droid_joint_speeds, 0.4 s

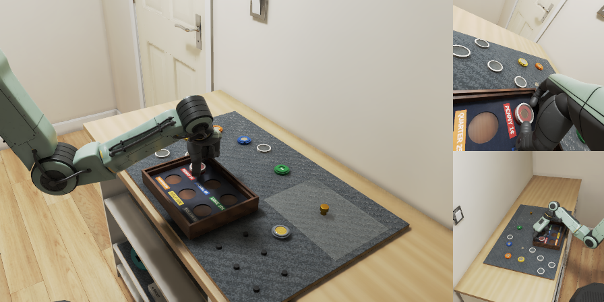R joints 34 15 102 36 -101 -59, 548 -170 44, 0 0 -100, 80 61 0, 21, tips 22 28 129, 23 83 131, 8 53 77, -14 51 69. Torso joints 620. Base. Camera -34 -903 674, 58 62 -52, 74 -67 1

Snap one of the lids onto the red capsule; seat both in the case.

[0.00, 0.00, -0.01, 0.00, 0.01, -0.01, 0.94, -0.002, -0.004, 0.002, -0.002, 0.003, 0.002, 0.000, 0.000, 0.000, 0.000, 0.000, 0.000, 0.000, 0.000, 0.000, 0.000]
